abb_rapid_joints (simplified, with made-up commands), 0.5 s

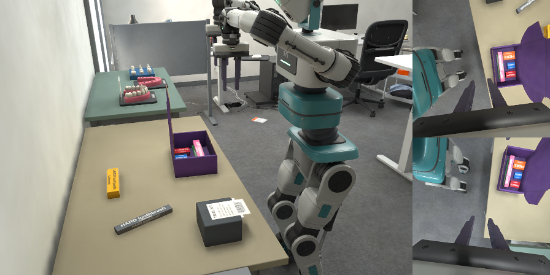R joints 143 59 -113 116 -56 100 -37, 347 -267 1150, 0 0 -100, 100 2 0, 39. L joints 119 12 -92 99 118 -90 -4, 360 -10 1109, 1 0 -100, 100 1 1, 37. Torso joints 386. Base. Camera 640 1265 1482, -13 -90 -41, -99 15 -3
T_ROB_R: MoveAbsJ [143.1,58.5,-113.3,115.8,-56.5,99.6,-36.6], v10, fine, tool0;
T_ROB_R: g_MoveTo 38.9;
T_ROB_L: MoveAbsJ [119.1,12.3,-92.2,98.5,118.4,-90.1,-3.7], v10, fine, tool0;
T_ROB_L: g_MoveTo 37.1;
Set_torso [385.7];
Set_base [0.0,0.0,0.0];

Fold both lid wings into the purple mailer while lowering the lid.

T_ROB_R: MoveAbsJ [131.7,43.9,-115.1,99.7,-60.8,90.9,-41.6], v300, fine, tool0;
T_ROB_L: MoveAbsJ [114.4,20.4,-95.5,91.8,112.6,-92.6,-18.5], v300, fine, tool0;
T_ROB_L: g_MoveTo 40.0;
